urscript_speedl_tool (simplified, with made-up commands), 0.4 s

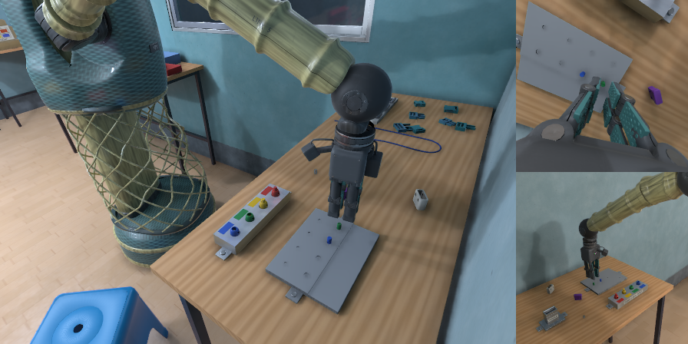R 143 392 428, -1 100 1, 46 0 89, 17. Camera 465, -4 57 82, 100 7 0

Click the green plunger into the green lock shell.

speedl(in_tool([-0.029, 0.003, 0.061, 0.00, 0.00, 0.00]), a=5)
rq_move(215)
